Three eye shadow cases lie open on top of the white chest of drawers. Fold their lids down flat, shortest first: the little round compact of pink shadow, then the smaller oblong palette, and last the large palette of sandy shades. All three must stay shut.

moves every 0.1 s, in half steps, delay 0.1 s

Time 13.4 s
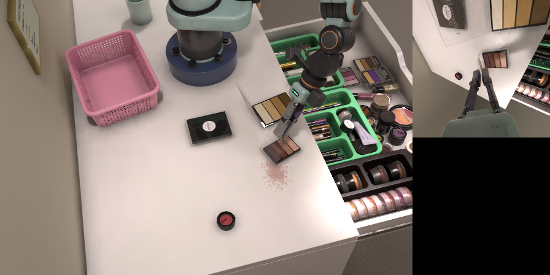C554 R522681385458587474574550546009e524578421

R512502506518500472500
R516508510522500466500
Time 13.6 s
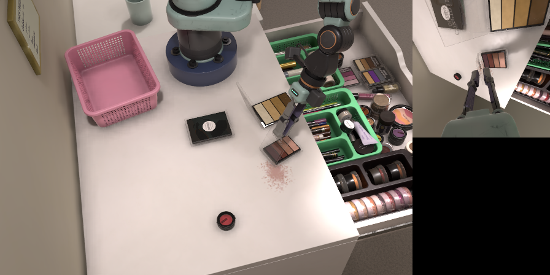C554 R523681385464590478577543548010e520576420

R520514512522500466500e466486484
R522520512520500466500e470496478
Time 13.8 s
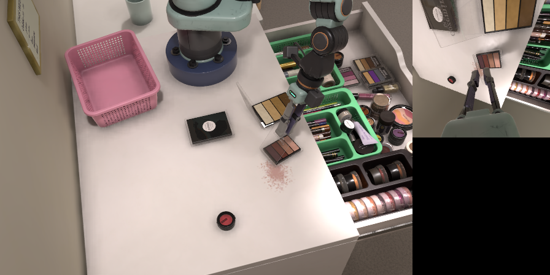C554 R525682386474595484581530551010e516575418

R518526512520500466500e472504470
R516532510520500466500
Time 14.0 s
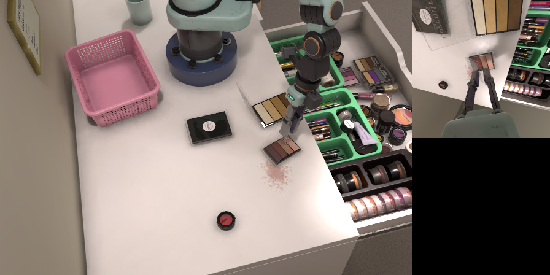C554 R527684387485598491583518552010e514575416

R512532508518500472503
R508528506
